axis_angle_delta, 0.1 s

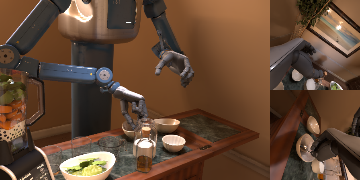R 502 -119 984, 50 -11 -86, 34 94 8, 0, tips 21 55 175, 33 74 177, 9 75 177, -14 61 79, -31 60 72. L 614 -35 1252, 47 -81 -35, -87 -50 0, 91, tips 21 -10 176, 30 -122 178, 5 -122 178, -18 -123 173, -39 -126 155. Camera 1509 -935 1551, -75 59 -29, 60 79 6

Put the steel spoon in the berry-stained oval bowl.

right position: 0.0 0.0 0.0; gripper: 0.6; thumb: 0.0 -0.5 0.0; index: 0.0 0.6 0.0; middle: 0.0 0.6 0.0; ring: 0.0 -0.1 0.4; little: 0.0 -0.2 0.3
left position: 0.0 0.0 0.0; gripper: 9.1; thumb: 0.0 0.0 0.0; index: 0.0 0.0 0.0; middle: 0.0 0.0 0.0; ring: 0.0 0.0 0.0
